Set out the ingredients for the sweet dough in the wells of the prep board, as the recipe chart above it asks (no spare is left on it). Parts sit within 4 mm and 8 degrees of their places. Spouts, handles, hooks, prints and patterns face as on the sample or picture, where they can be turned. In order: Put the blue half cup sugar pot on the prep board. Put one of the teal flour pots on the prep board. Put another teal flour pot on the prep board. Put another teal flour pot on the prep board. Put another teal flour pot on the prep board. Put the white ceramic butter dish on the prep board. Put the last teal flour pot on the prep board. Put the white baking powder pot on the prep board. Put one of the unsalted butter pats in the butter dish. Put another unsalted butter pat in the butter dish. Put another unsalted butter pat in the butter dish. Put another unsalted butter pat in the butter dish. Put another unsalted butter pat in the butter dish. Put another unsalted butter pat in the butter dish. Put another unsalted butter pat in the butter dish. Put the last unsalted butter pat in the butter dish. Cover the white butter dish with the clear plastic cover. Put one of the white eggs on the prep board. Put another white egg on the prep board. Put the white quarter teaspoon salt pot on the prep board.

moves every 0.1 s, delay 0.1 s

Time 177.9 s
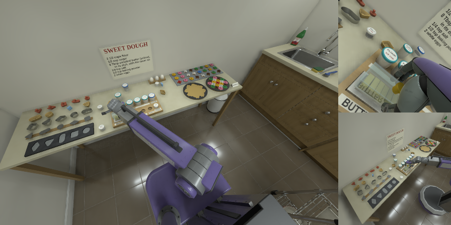C553 R404682385502600500458501591045t515515622i523575623m506575623r492529564l483531556e438629345

R501510500
R501507500
R502506500
hold
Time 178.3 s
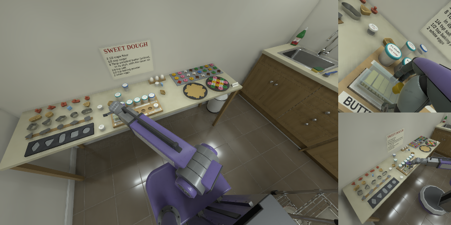C553 R404686385502600500459501591045t515515622i523575623m506575623r492529564l483531556e438633346

R501501500
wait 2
Rt500507499i500496500m500495499r500500499
R501498500t501500500i500500501m500499500r500500501l499500500
Rt500499500i500501500m500501500r499500500l499500500
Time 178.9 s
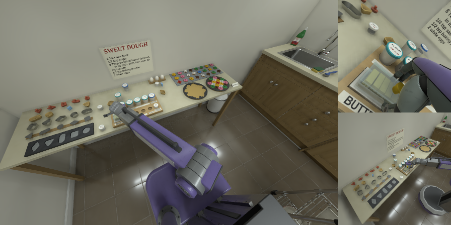C553 R404687385502600500459501591045t515515622i523575623m506575623r492529564l483531556e438633346

Rr500500499l501500500
Rt500499500i500501500m500501500r500500499l501500500
R502498500t500499500i500501500m500501500
R502492500t500495500i500505500m500505500r500500501l500500501
